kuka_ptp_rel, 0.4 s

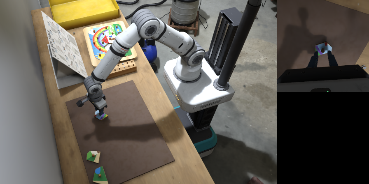R joints -6 39 100 0 42 -16, 608 60 926, -1 0 -100, 38 -93 0, 30. Torso joints 543. Base. Camera 652 827 2078, -20 -56 -80, -94 34 -1

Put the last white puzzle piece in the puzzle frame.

PTP_REL {A1 0.07, A2 1.78, A3 0.81, A4 0.33, A5 -3.27, A6 -0.37}
